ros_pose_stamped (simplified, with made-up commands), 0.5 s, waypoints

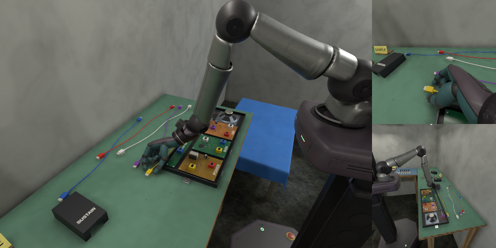R 605 118 15, 13 68 -72, 98 -18 0, 15, tips 15 25 124, 15 68 125, 6 43 75, -10 40 66, -21 39 59. Base. Camera 362 635 557, 19 -82 -53, -97 -25 4
pose: {position: {x: 0.6053, y: 0.1182, z: 0.0151}, orientation: {x: -0.714, y: -0.592, z: -0.287, w: 0.239}}
gripper: {position: 0.0154}
thumb: {thumb_x: 0.0153, thumb_y: 0.0253, thumb_z: 0.1244}
index: {index_x: 0.0154, index_y: 0.0680, index_z: 0.1254}
middle: {middle_x: 0.0063, middle_y: 0.0435, middle_z: 0.0746}
ring: {ring_x: -0.0097, ring_y: 0.0403, ring_z: 0.0659}
little: {little_x: -0.0211, little_y: 0.0394, little_z: 0.0592}
base: {forward: 0.0000, left: 0.0000, turn_left: 0.000}

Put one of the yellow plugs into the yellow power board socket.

pose: {position: {x: 0.6053, y: 0.1182, z: 0.0101}, orientation: {x: -0.712, y: -0.595, z: -0.286, w: 0.240}}
gripper: {position: 0.0000}
thumb: {thumb_x: 0.0145, thumb_y: 0.0300, thumb_z: 0.1244}
index: {index_x: 0.0148, index_y: 0.0638, index_z: 0.1254}
middle: {middle_x: 0.0063, middle_y: 0.0440, middle_z: 0.0748}
ring: {ring_x: -0.0095, ring_y: 0.0404, ring_z: 0.0665}
little: {little_x: -0.0209, little_y: 0.0395, little_z: 0.0591}
base: {forward: 0.0004, left: 0.0003, turn_left: 0.000}
